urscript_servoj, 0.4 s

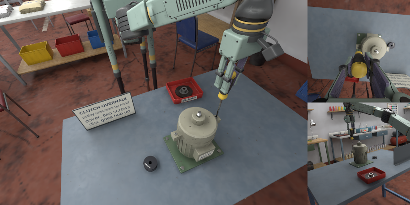R joints 13 117 -85 50 -72 110 35, 815 165 330, 1 0 -100, 13 -99 0, 31. Torso joints 616. Base. Camera 1074 -124 628, -66 16 -74, 32 95 -8
servoj([0.2203, 2.0387, -1.4829, 0.8803, -1.2495, 1.9216, 0.6116])
rq_move(189)
set_torso([0.616])
set_base([0.000, 0.000, 0.0000])

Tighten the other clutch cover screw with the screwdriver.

servoj([0.2238, 2.0679, -1.5537, 0.8925, -1.1801, 1.8846, 1.5345])
rq_move(209)
set_base([0.000, 0.000, -0.0001])
